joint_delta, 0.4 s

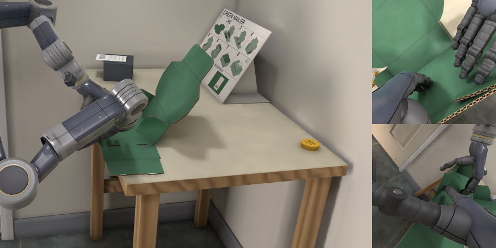R joints 59 49 -61 93 80 -93 -74, 464 -214 809, 21 1 -98, -4 100 0, 96, tips 122 2 32, 30 146 94, 4 153 102, -18 144 98, -40 122 85. L joints 15 86 -101 102 44 -75 86, 469 -26 815, 3 0 -100, -98 18 -3, 96, tips 17 8 123, 21 -106 124, 4 -107 125, -12 -107 122, -28 -103 103. Torso joints 466. Base. Camera 99 -1253 1389, 43 81 -40, 90 -43 9

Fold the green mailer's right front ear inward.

R499501498500498499496500t500498499i492494506m500500500r500500500l500500500 L498495500489521504488489t500499501i500500501m501512502l500499499 B500500500
